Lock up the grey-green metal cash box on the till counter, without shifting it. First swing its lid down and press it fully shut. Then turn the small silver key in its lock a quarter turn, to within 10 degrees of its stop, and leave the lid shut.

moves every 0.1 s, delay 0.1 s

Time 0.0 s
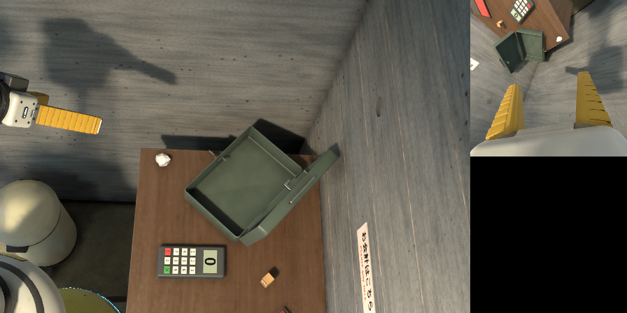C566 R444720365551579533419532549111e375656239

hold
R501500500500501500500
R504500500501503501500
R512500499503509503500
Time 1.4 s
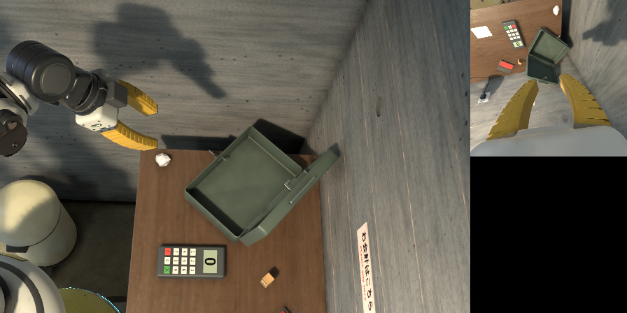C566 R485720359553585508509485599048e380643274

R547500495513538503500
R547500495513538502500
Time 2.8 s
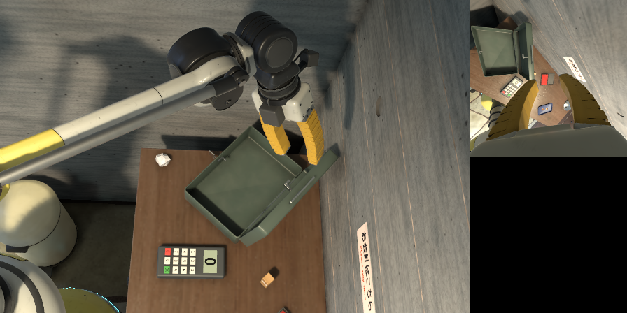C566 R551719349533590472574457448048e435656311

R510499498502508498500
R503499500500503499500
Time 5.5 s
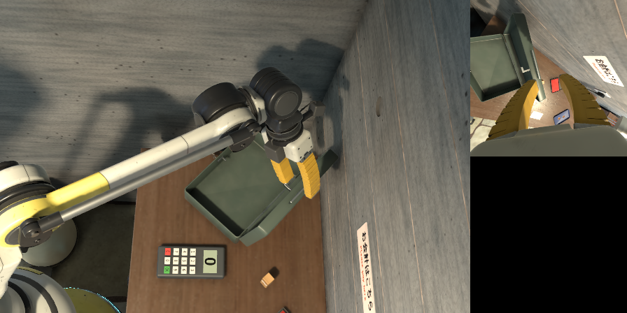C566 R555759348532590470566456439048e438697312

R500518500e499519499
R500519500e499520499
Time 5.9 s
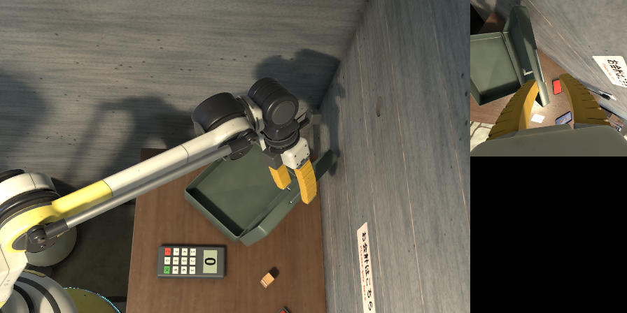C566 R555767348532590470566456439048e438705312

Re499509499
hold
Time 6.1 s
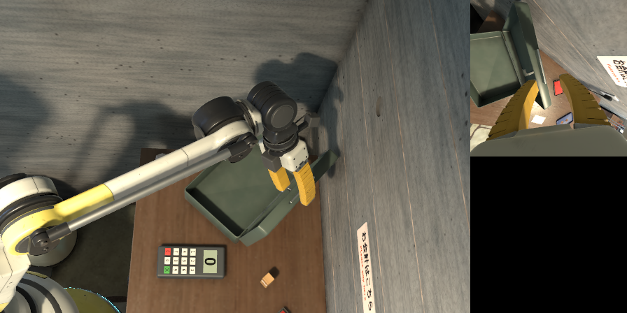C566 R555769348532590470566456439048e438708312

hold
hold
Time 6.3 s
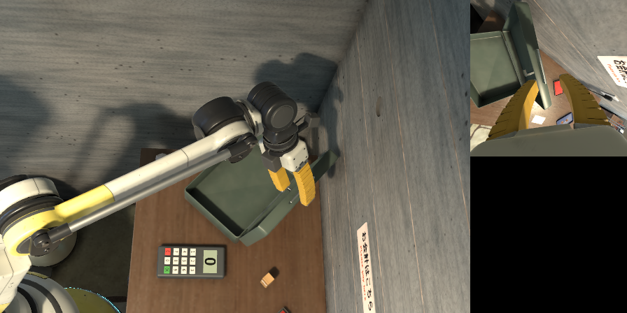C566 R555768348532590470566456439048e438708312

hold
R499507499
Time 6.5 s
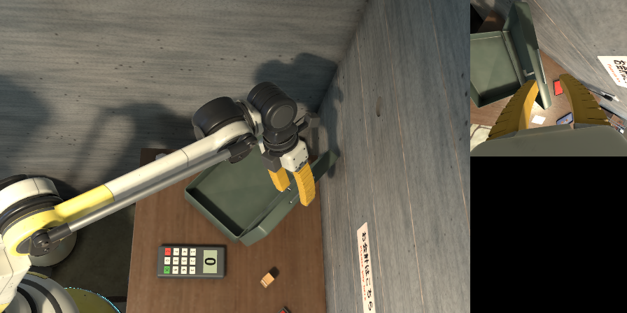C566 R555769348532590470566456439048e438708312

R498514498
R499525498
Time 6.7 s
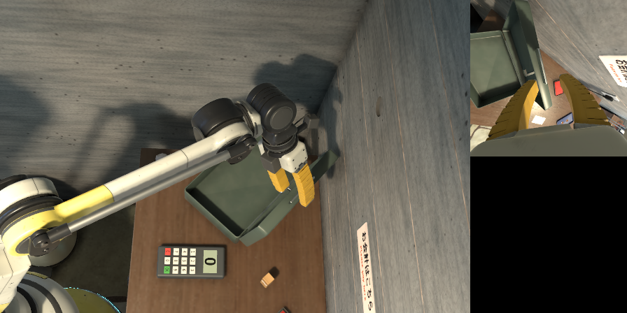C566 R555772348532590470566456439048e437707312

R499533498
R497533501
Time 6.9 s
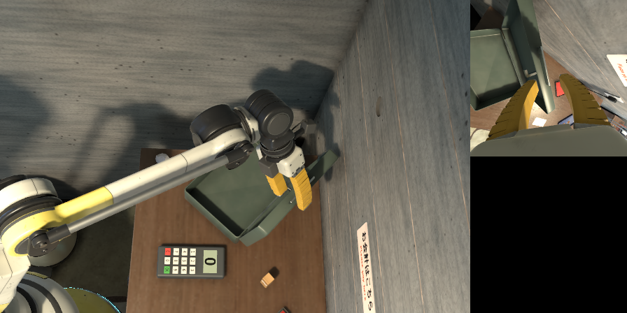C566 R555778347532590470566456439048e437707312

R493524505
R487509510
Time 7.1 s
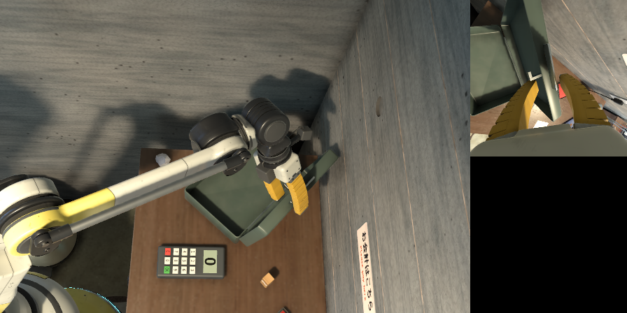C566 R553784348532590470566456439049e437708313

R482497515501500500500
R474494522
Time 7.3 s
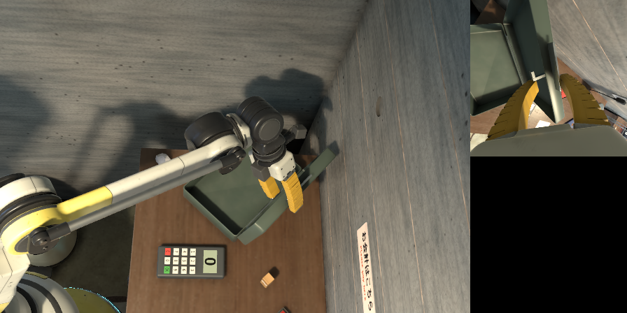C566 R550783351533590470566456439048e436707313

R467495528
R462499532
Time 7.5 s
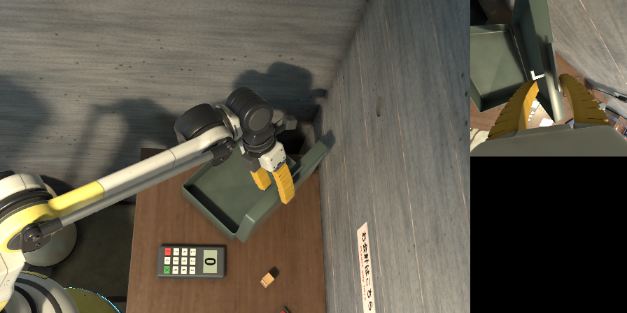C566 R543782357533590470566456439048e432705314

R460504534499500500500
R459510535
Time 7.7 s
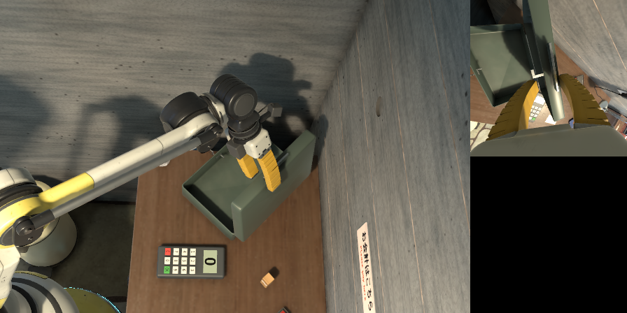C566 R535783364533589470565455439048e429704316

R460515534499500499500
R462523531499500499500
